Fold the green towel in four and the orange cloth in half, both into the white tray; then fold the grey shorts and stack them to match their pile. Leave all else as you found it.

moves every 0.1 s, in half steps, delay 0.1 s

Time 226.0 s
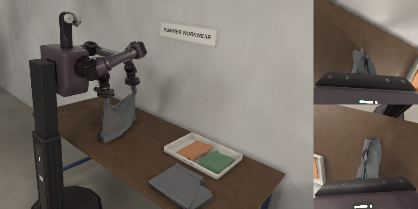C521 R431675675514599495409515539005e476568647 L469675762522597514591485461008e381591750

R554472497496486494500 L506472516500486496500
R554476498498488495500 L506476516500486496500
R554478498498486495500 L506478516498486495500
R557482500498486495500 L507482514498486495500
R559484501498486495500 L507484514498486495500
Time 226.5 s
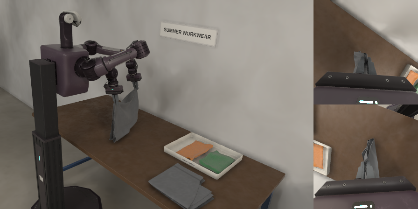C521 R445669674519598494406519528005e479565635 L471669766523596515594481472006e382589750

R558488503499484493500e505498460 L508486512501484494500
R557488505499484493500e503496464 L508488512501484494500
R557488505499484493500e503498464 L508490512501484494500
R557488505501484494500 L507490510501484494500
R557490505501484494500 L507490510499484493500
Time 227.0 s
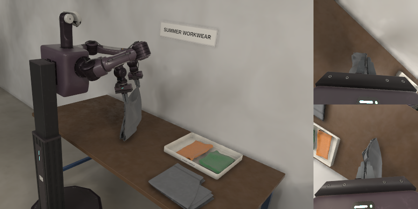C521 R464666675525597497404525512005e480565621 L475666770526595519596476488007e384589748

R558490507499484493500 L507490510499484493500
R558492509499484493500 L505492509501484494500
R558492509501486494500 L505494509500486496500
R558492509501486494500 L505494509500486496500
R556492508501486494500 L506494507501486494500
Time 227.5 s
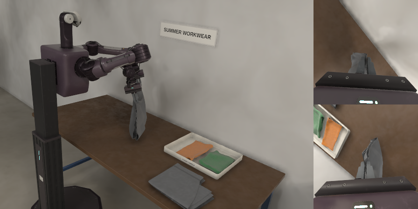C521 R479664677529596501404529499005e481567614 L478664773528593522596471501007e385590746

R553494509501486494500 L504496506501486494500
R547494508500486496500 L503496503500488496500
R537496506500490496500 L501496503500490496500
R527496504500494496500 L499498502499492497500
R512496503
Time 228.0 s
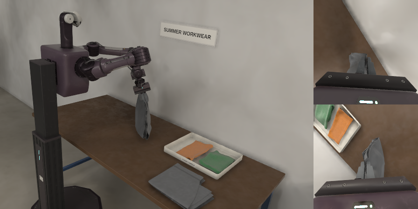C521 R494663680533594505407534487005e481570609 L481663774529592525593467513007e387591744

hold
hold
L494496499501500498500
R496498498
hold
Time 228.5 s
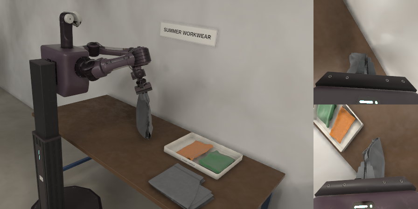C521 R496663680534594505407534486005e481570609 L481663775530592526593466514007e387591744

hold
hold
R496496500 L492498498
L489498499
R494496499
